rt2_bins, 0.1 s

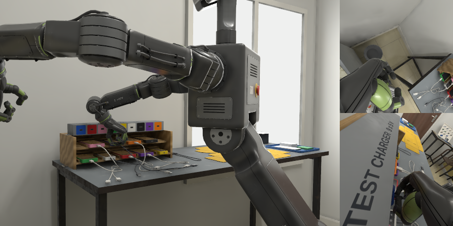R 568 -199 81, 9 -11 -99, -72 -70 1, 0, tips 13 40 105, 19 55 108, 6 45 63, -10 44 56, -22 42 51. L 472 418 267, -5 -90 -42, -55 -33 77, 12, tips 17 -28 106, 17 -66 107, 6 -43 74, -10 -40 66, -22 -39 60. Base. Camera -255 1046 303, 41 -91 -5, -91 -41 1

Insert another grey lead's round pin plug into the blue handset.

0 128 128 128 128 128 134 255 128 128 128 128 128 128 128 128 128 128 128 128 128 128 128 128 128 128 128 128 128 224 128 128 128 128 128 128 128 128 128 128 128 128 128 128 128 128 128 128
